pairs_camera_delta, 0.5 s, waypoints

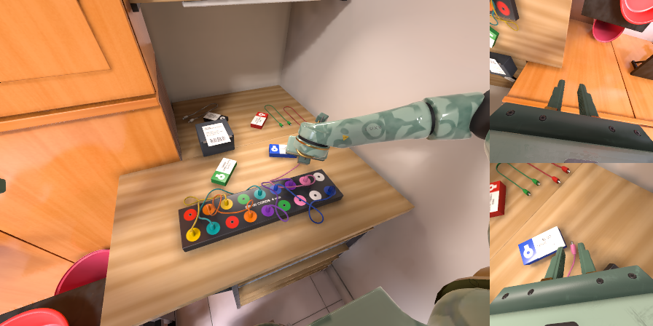R 195 -31 629, 18 12 98, 96 22 -20, 26. L -375 36 260, -17 25 95, -94 25 -24, 26. Base. Head -20 47. Camera 481, 0 -68 -73

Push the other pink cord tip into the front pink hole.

R: position x=+2 y=+6 z=+10 rotation rx=-0.3 ry=+0.4 rz=-0.3 | L: position x=+0 y=+0 z=+0
